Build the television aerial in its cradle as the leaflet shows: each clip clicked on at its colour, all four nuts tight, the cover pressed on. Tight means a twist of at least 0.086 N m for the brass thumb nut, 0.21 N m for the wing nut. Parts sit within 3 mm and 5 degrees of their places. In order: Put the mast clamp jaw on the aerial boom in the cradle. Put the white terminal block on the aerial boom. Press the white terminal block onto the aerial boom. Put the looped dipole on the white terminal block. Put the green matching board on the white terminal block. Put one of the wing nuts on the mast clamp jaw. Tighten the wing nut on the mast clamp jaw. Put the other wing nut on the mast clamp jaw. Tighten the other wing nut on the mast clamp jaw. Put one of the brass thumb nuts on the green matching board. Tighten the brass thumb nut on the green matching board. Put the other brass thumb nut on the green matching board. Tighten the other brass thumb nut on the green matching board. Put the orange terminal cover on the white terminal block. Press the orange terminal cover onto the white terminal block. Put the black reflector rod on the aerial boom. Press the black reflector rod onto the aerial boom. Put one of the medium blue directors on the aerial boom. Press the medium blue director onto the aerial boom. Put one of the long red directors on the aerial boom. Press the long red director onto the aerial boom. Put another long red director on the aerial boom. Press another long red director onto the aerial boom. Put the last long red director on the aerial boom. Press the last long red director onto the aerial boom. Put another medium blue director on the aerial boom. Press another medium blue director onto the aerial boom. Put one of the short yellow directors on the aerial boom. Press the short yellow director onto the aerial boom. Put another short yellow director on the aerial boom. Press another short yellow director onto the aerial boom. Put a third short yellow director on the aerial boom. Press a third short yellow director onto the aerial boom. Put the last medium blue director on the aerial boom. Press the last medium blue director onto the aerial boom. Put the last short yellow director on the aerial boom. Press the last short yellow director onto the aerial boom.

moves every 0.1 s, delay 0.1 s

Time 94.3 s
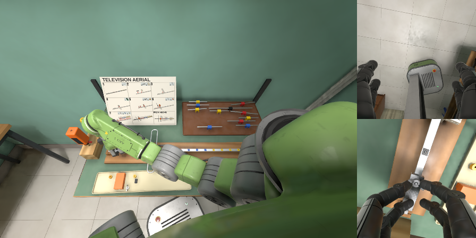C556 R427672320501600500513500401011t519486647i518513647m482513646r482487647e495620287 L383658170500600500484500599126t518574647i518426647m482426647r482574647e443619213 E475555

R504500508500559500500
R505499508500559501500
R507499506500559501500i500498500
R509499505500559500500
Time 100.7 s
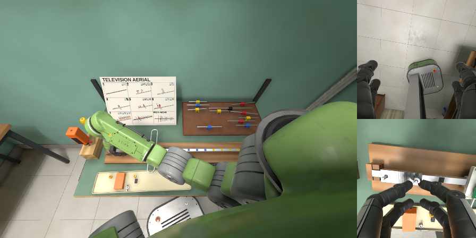C556 R432671316500600500598500518010t518487647i518513647m482513646r482487647e501618283 L383658170500600500484500599126t518574647i518426647m482426647r482574647e443619213 E475555

R494501500500546500500
R493499501500557500500
R493500503500559500500
R494500505500559501500t501501500
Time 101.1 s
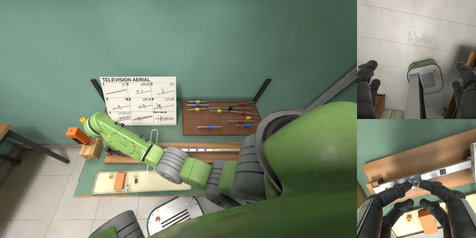C556 R430672317501600500590499456011t518486647i518514647m482513646r482487647e498620285 L383658170500600500484500599126t518574647i518426647m482426647r482574647e443619213 E475555

R495499506500560501500
R497499507500559500500
R499499508500559500500i500499499
R501499509500559500500
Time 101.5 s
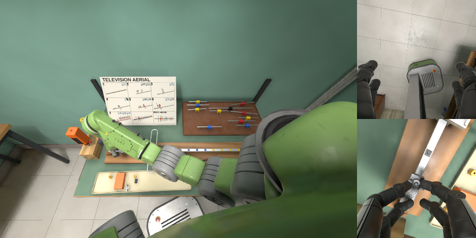C556 R427672320501600500524499403012t518486647i518514647m482513646r482487647e495621287 L383658170500600500484500599126t518574647i518426647m482426647r482574647e443619213 E475555

R503499508500560500500t500502499i500498499
R505499507500559500500
R506499507501559500500
R508499506500559500500i500498500
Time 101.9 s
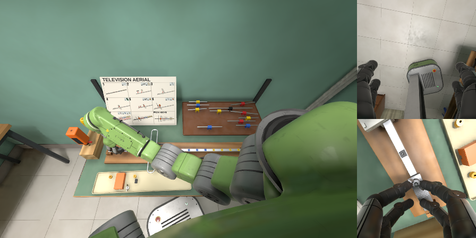C556 R428672323501600499442500419011t518487647i518514646m482513646r482487647e495623288 L383658170500600500484500599126t518574647i518426647m482426647r482574647e443619213 E475555

R509499504500559501500
R510499502500559501500
R509499501500551500500
R503499500500511500500t501502500
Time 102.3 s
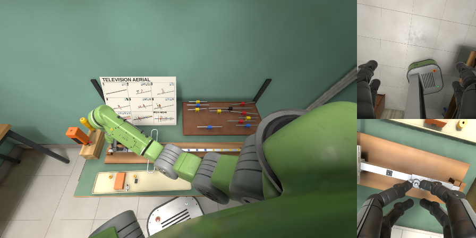C556 R431672325500600500400500490011t518487647i518514647m482513646r482487647e498626289 L383658170500600500484500599126t518574647i518426647m482426647r482574647e443619213 E475555

R496498499500468500500
R492495497500446500500
R492492495500441500500
R494492493501441500500t499499500i500501500
